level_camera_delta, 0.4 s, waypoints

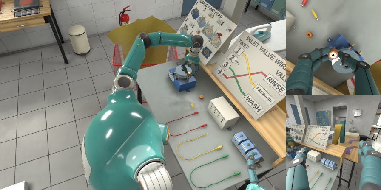R 404 623 221, 66 7 74, 75 -4 -66, 126, tips 0 -75 146, 12 74 147, -12 74 147. L 292 882 942, -1 100 0, -88 -1 47, 18, tips 0 19 145, 12 -16 146, -12 -17 147. Base. Camera 1050, -1 76 65, 100 1 0

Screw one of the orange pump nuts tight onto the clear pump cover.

R500500500 L507504515501499499485t500489496i500509497m500509496
